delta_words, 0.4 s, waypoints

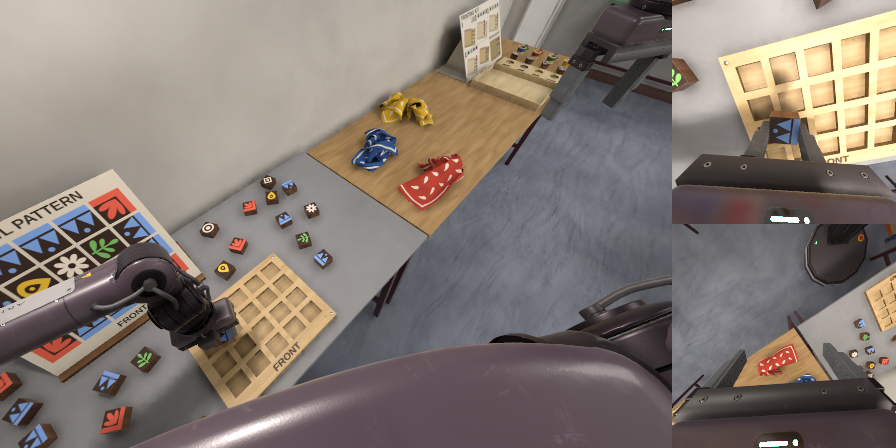R 382 232 396, 0 100 0, -96 0 -28, 110. L -254 639 153, 0 100 0, 88 0 47, 39. Base. Camera 1515, 0 81 58, 100 0 0

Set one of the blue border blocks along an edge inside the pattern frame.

R right 2 down 1 tipaway 0 L right 117 down 2 away 86 ccw 14 close 9 B500500500
